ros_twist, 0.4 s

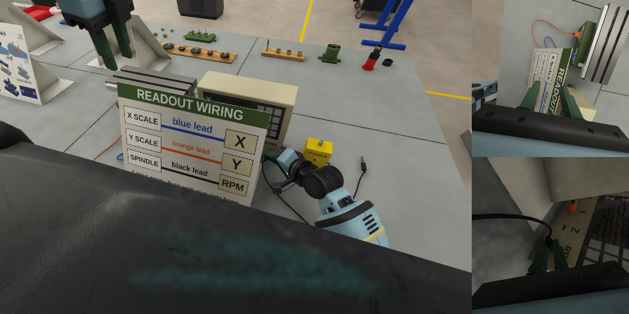R 487 34 50, 56 68 -47, 0 57 82, 13. L 395 374 368, 1 16 -99, 100 0 1, 40. Base. Head 17 54. Camera 79 22 574, 57 18 -80, 30 -95 0

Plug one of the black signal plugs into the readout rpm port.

right_twist: {linear: {x: 0.025, y: -0.003, z: 0.001}, angular: {x: -0.01, y: 0.00, z: 0.01}}
right_gripper: {position: 0.000}
left_twist: {linear: {x: 0.000, y: 0.000, z: 0.000}, angular: {x: 0.00, y: 0.00, z: 0.00}}
left_gripper: {position: 0.040}
cmd_vel: {linear: {x: 0.000, y: 0.000}, angular: {z: 0.000}}
head: {pan: 0.00, tilt: 0.00}
